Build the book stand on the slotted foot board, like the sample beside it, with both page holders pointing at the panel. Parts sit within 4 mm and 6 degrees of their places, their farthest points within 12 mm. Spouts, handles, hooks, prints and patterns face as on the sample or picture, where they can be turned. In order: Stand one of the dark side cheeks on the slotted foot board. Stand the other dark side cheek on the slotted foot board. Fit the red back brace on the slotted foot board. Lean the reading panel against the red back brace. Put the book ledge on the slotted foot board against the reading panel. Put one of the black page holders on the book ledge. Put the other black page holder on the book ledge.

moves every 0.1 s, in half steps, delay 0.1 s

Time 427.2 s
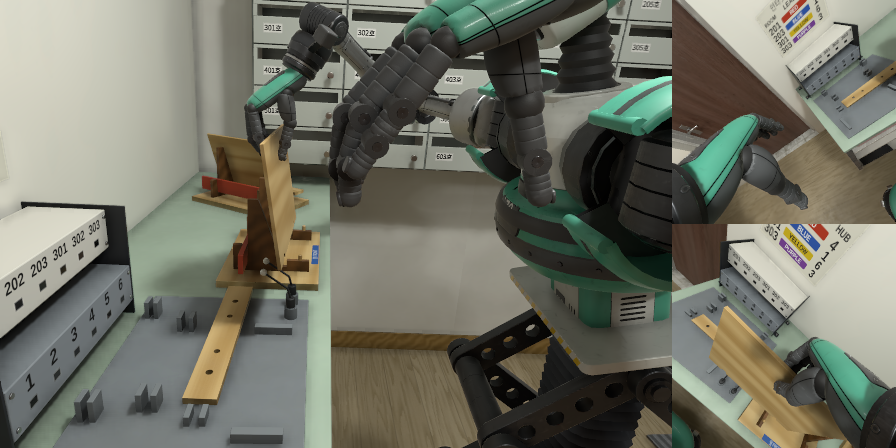C519 R473540455516599498404515476001t516539624i522556626m505553626r488549622l472551609e537520526 L517519324501600500600499500096t515512623i521394624m504394625r487393622l472396602e597520284

R475504602501496494500
R476510600499494493500
R476520599499494493500
R478532595501496494500
R481548581e525508513
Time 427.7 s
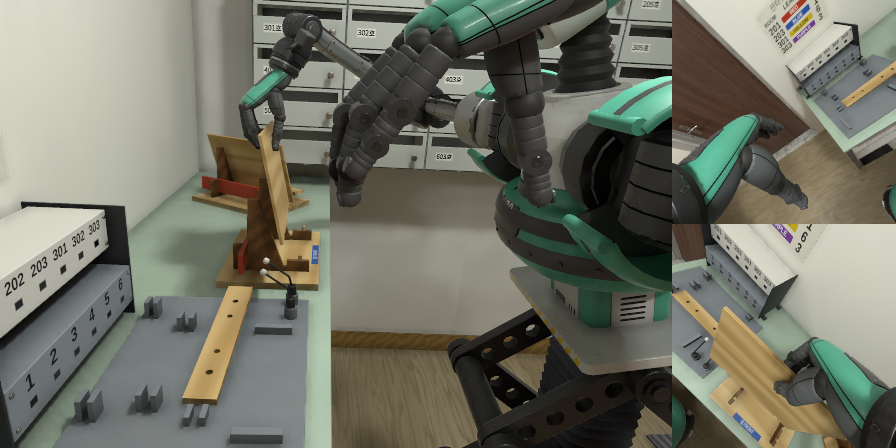C519 R467542479522597498406521472001t516539624i522556626m505553626r488549622l472551609e544522530 L517519324501600500600499500096t515512623i521394624m504394625r487393622l472396602e597520284

R484560564501498498500e529508513
R491558538 Le498502499
R496544516
R501526503
hold
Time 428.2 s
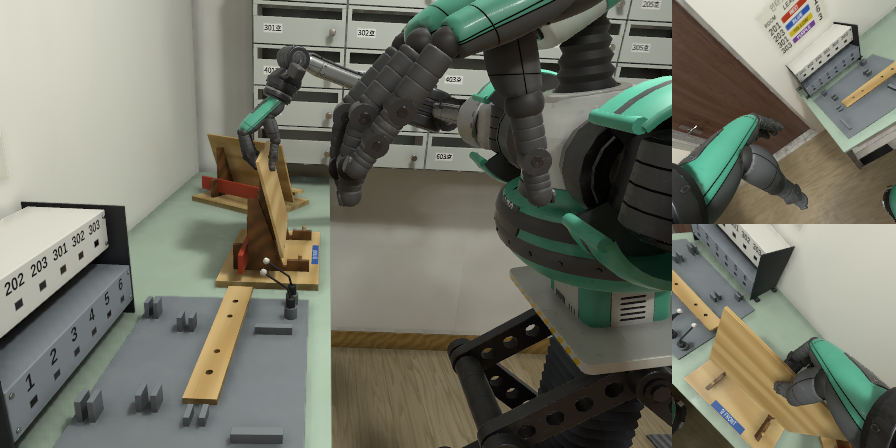C519 R464556494525597499407523471001t516539624i522556626m505553626r488549622l472551609e549525533 L517519325501600499600499500096t515512623i521394624m504394625r487393622l472396602e597520284

hold
hold
Rt498517493m500496498
R498498499
hold
hold
